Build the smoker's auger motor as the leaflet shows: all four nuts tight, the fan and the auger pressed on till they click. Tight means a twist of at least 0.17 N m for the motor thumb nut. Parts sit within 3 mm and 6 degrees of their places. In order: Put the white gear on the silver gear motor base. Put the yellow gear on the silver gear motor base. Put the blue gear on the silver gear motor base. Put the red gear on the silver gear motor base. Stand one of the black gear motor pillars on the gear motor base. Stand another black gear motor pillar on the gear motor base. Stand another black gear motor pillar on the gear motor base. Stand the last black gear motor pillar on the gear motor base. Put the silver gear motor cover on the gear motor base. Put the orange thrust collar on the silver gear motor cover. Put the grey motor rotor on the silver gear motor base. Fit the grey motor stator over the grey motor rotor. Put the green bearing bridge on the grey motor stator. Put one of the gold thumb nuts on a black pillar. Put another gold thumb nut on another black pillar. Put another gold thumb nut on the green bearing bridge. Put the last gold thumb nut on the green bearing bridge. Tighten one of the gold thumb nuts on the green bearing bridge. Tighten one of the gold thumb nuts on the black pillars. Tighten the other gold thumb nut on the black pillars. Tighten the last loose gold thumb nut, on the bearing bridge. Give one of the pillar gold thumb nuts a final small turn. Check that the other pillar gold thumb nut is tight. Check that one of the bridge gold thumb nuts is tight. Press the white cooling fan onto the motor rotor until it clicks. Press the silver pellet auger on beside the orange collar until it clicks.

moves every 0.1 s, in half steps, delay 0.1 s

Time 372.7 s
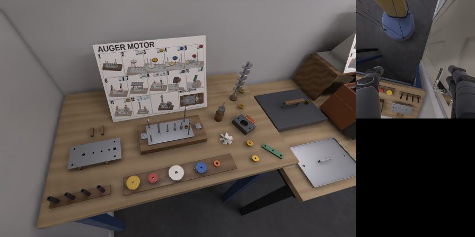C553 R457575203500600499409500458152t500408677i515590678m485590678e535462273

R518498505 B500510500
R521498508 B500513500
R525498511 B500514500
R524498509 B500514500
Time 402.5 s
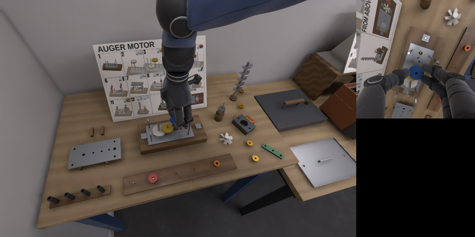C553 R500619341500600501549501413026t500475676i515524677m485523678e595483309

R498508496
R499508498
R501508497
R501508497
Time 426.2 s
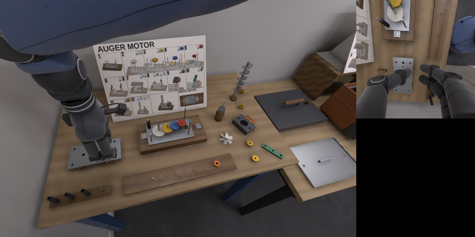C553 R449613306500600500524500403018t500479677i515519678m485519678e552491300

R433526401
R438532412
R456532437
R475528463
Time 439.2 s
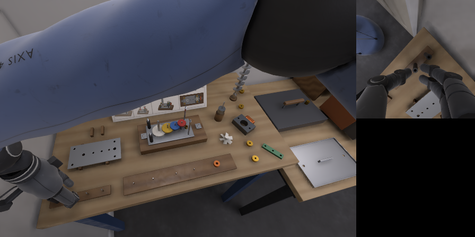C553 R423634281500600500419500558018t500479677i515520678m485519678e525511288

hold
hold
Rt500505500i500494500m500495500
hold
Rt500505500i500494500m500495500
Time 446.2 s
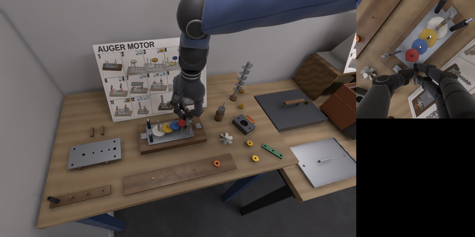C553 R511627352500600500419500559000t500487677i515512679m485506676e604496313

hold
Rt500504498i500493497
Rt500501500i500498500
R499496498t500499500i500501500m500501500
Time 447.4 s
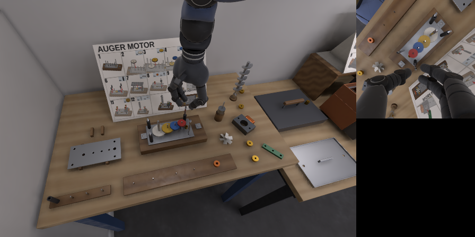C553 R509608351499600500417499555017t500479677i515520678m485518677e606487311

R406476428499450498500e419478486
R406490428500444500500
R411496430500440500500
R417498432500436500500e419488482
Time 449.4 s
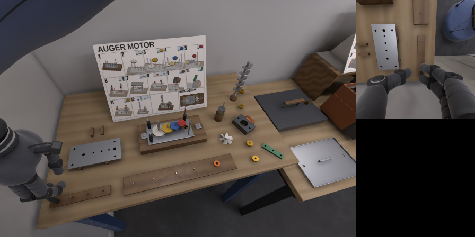C553 R419616284500600500521500402018t500479677i515520678m485519678e522481278

R444534453501470502500e448562473
R471526474501484502500
R491512489501492502500
hold
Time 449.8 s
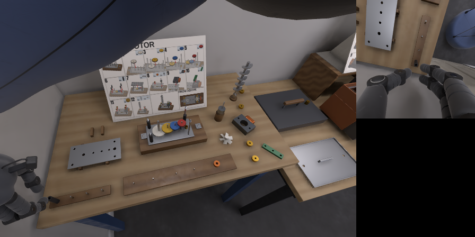C553 R408623276500600500540500409018t500479677i515520678m485519678e511492272

hold
R501498497
hold
hold
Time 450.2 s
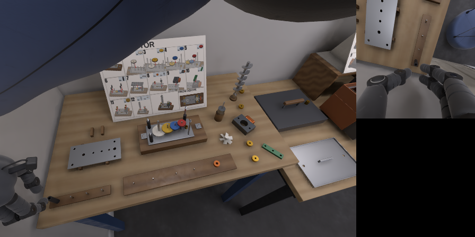C553 R408623275500600500541500409018t500479677i515520678m485519678e511492272

R504498498
hold
hold
hold
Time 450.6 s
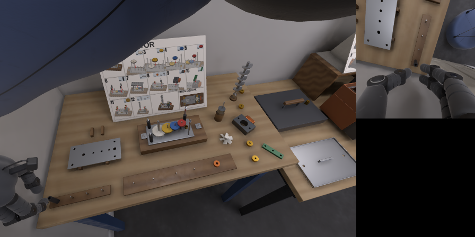C553 R409623275500600500541500409018t500479677i515520678m485519678e511493272

R503516501t500501500i500499500e493530503
R503534501e494556511
R503544501
R503540501
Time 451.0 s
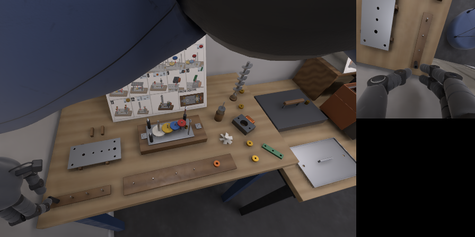C553 R409628276500600500541500409017t500480677i515519678m485519678e511497273

R502526499
R501512497
hold
hold
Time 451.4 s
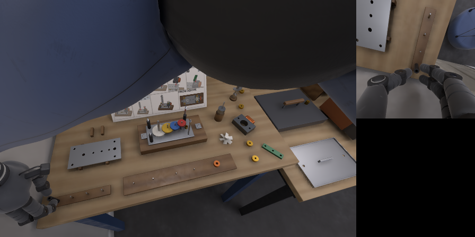C553 R409634276500600500541500409017t500480677i515519678m485519678e511502274

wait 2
Rt500504500i500497500m500496500
Rt500505500i500496500m500495500
Rt500505500i500496500
Rt500505500i500496500m500495500
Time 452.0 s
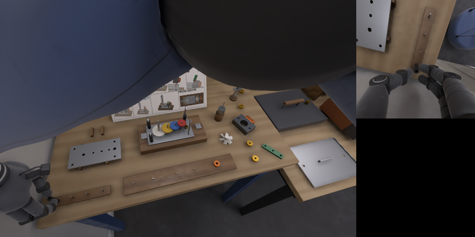C553 R409634276500600500541500409010t500484677i515516678m485516678e511503274

Rt500505500i500496500m500495500
Rt500501500i500501500m500495500
Rt500499500i500501500m500495500
Rt500501500i500499500m500498500
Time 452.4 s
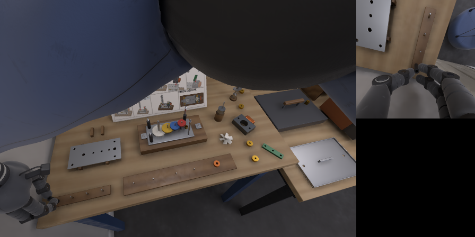C553 R409634276500600500541500409004t500486677i515515678m485511678e511503274

Rt500505498i500496499m500499499
Rt500508497i500494498m500498498
Rt500509496i500492497m500496498
R501496497t500507497
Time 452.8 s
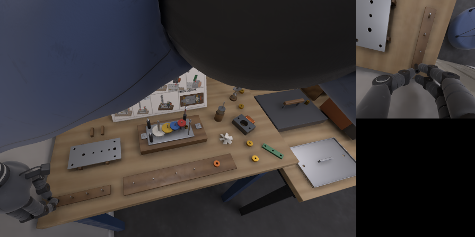C553 R409634276500600500541500409000t500489676i515515678m485508677e511503274

R501490497
R501474497t500505498
R507454501i500491497
R534436517500492500500
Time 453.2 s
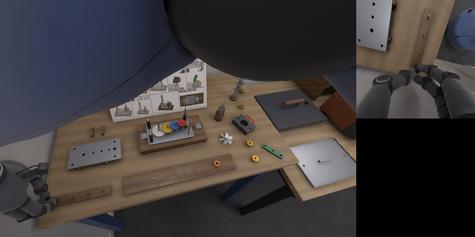C553 R409631276500600500541500409000t500489676i515515678m485505676e511501274

R565426536500482500500
R589430550500476500500
R601440553499470498500e585436547
R604450556499466498500e587436542
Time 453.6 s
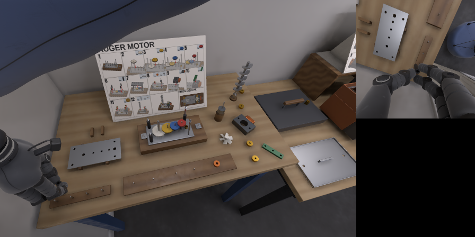C553 R423616284499600501553501415000t500489676i515515678m485505676e524488282

R605454558499464498500e590440538
R605458558497460499500e590446534
R605462558499458498500
R605464558499458498500
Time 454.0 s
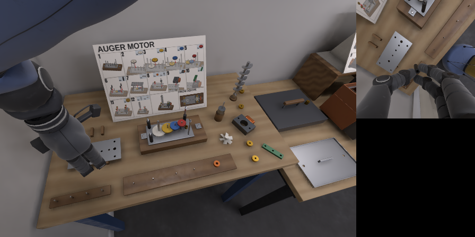C553 R446607297499600500575501434000t500489676i515515678m485505676e544474290

R605466558499458498500
R605470558499458498500
R605474558499458498500e589476521
R605476558499458498500e595490525
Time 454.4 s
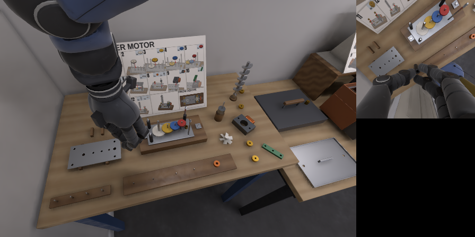C553 R470601310499600500592501461000t500489676i515515678m485505676e565464295

R606478559501460497500e601506529
R608484559501462497500e604516530
R608490559499466498500e604530532
R608498559499470498500e601526524
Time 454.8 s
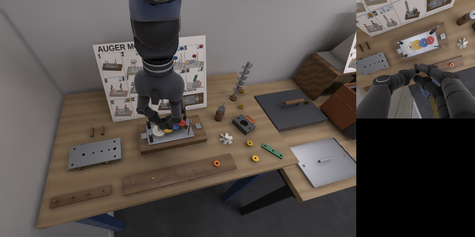C553 R493597323499600500599501489000t500489676i515515678m485505676e589463301

R600506556502474499500e590528519
R573512539502482499500e566538519
R545518521501490497500e536536517
R518512510
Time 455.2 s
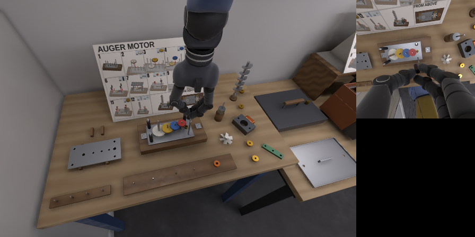C553 R512600333499600500600501506000t500489676i515515678m485505676e609469305

hold
hold
R498496496500500500500
hold
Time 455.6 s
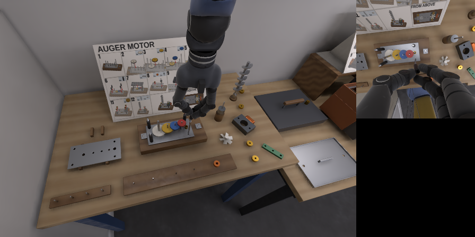C553 R514601334500600500600500507000t500489676i515515678m485505676e611471306

hold
R498500496
R497502497
R497506497t500504499i500490496
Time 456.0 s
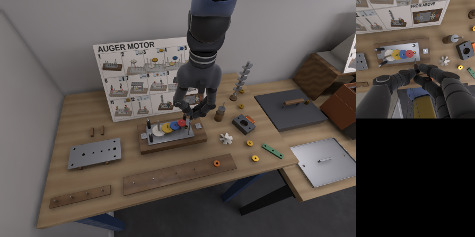C553 R514601334500600500600500507000t500489676i515515678m485505676e611471306

R498508496
R498508496
R499508498
R501506497
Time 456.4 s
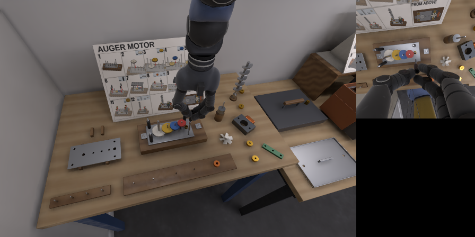C553 R513603334500600500600500507000t500489677i515514678m485505676e610472306

hold
hold
R498498496
hold
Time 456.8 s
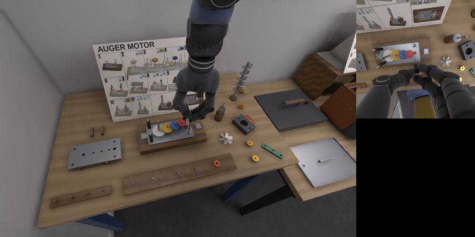C553 R514604334500600500600500507000t500489677i515514678m485505676e610473307

hold
hold
hold
R499496498
hold
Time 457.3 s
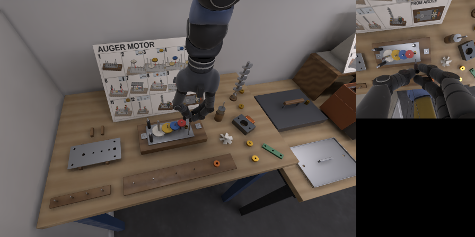C553 R514604334500600500600500507000t500489677i515514678m485505676e610473307

hold
R496514495
R493534494
R493548494
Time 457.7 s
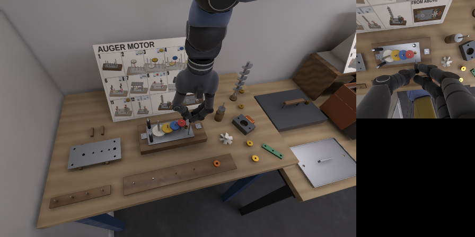C553 R513607334500600500600500507000t500489677i515514678m485505676e610474307

R497554497
R498558496
R498556496
R498550496e495548513
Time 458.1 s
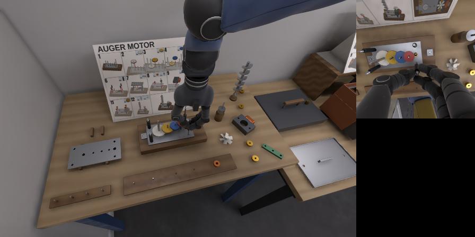C553 R513619334500600500600500507000t500489677i515514678m485505676e607481310

R498540496e507556515
R500522496e507540510
R499504498e504518505
hold
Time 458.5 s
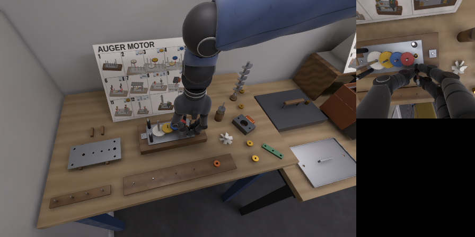C553 R513627334500600500600500507000t500489677i515514678m485505676e607490312

hold
R499500498
R499502498
R499504498
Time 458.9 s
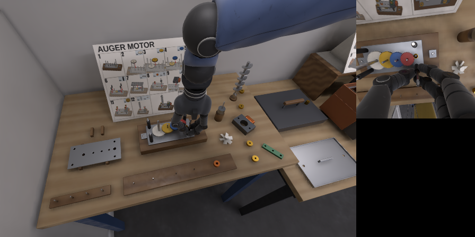C553 R513627334500600500600500507000t500489677i515514678m485505676e608490312

R499496498
hold
hold
R498498496
